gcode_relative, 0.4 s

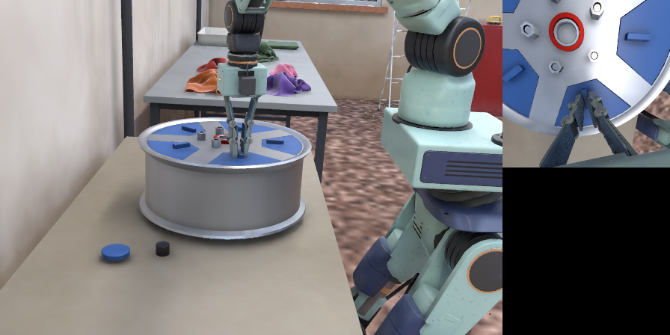R 401 -128 202, -1 -1 -100, -95 -30 1, 11. Base. Camera 377 1059 567, 0 -94 -33, -100 -1 5

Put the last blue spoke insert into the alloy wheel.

G91 G1 X-0.3 Y0.2 Z-13.1 A0.0 B0.0 C0.0 S0.1
